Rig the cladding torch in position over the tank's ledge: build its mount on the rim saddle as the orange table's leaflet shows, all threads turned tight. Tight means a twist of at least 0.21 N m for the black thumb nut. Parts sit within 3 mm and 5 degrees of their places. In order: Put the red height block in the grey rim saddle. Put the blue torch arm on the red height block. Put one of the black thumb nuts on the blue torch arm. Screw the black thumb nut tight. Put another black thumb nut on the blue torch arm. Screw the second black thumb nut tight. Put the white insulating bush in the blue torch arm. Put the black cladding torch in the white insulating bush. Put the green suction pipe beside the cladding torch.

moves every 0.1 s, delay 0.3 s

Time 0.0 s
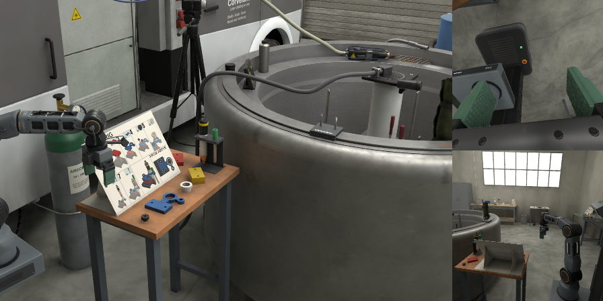C526 R398718651500600500575500434094e314675645

hold
R500498500
R500494500e500494500
R500489500e500488500
R500484500e500482500
R500479500e500480500
R500474500e501478500
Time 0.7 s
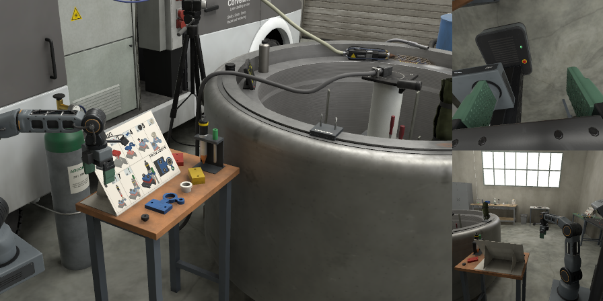C526 R398715651500600500575500434094e314673645

R500473500e501479500
R500476500e501479500
R500479500e500479500
R500479500e500479500
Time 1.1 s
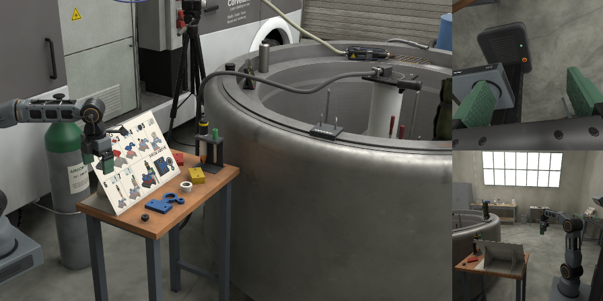C526 R398705651500600501575500434094e314664645

R500480500e500479500
R500479500e500479500
R500481500e500479500
R500480500e500479500
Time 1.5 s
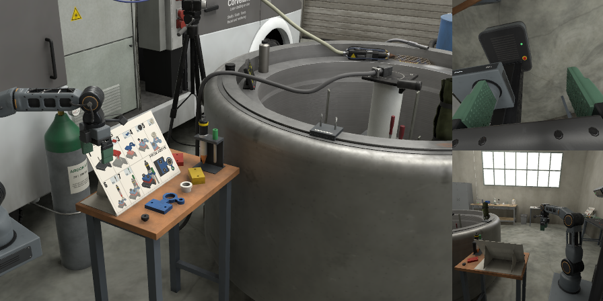C526 R398696651500600501575500434094e314655645

R500479500e500479500
R500480500e500479500
R500479500e500479500
R500479500e500479500
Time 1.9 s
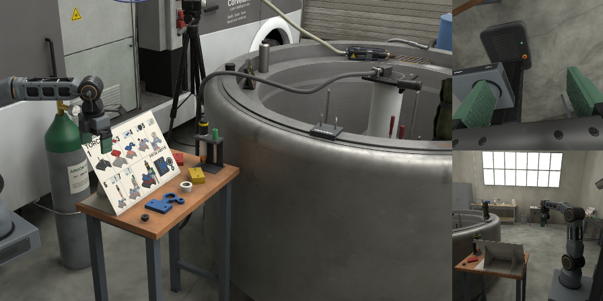C526 R398687651500600501575500434094e314646645

R500479500e500479500
R500480500e500479500
R500479500e500479500
R500479500e500479500
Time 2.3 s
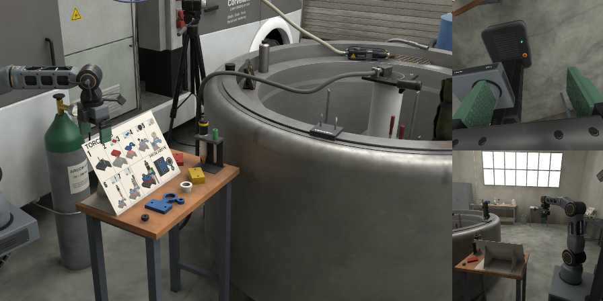C526 R398679651500600501575500434094e314637645

R500482500e500479500
R500487500e500481500
R500493500e500488500
hold
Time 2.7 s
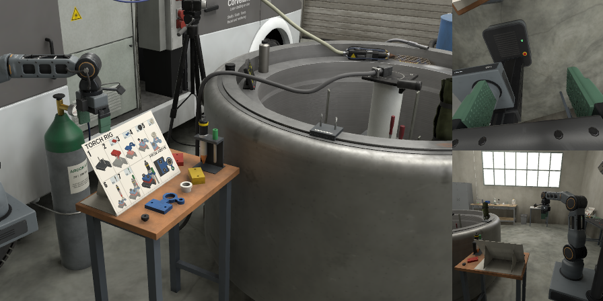C526 R398670651500600501575500434094e314628645

hold
hold
hold
hold
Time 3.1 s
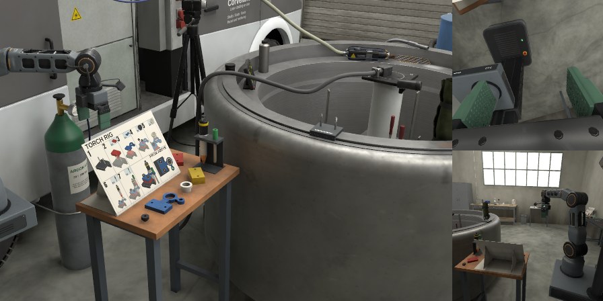C526 R398668651500600501575500434094e314625645

B500500498
B500500492
B500500483
B500500473
B500500464
B500500456
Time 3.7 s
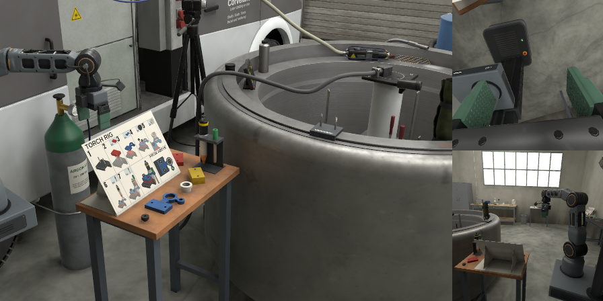C526 R398668649500600500574500433094e314625645

B500500448
R500500499 B500500442
B500500435
B500500430
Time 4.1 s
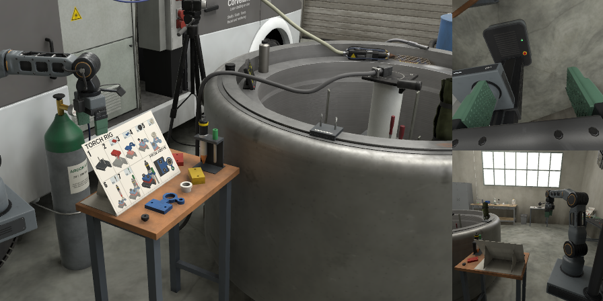C526 R400668636500600500565500424094e315625642

B500500424
B500500421
B500500418
B500500416
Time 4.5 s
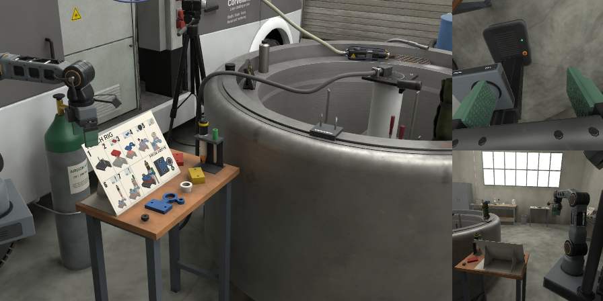C526 R397668611500600500546500411094e317625637

B500500415
B500500415
B500500416
B500500418
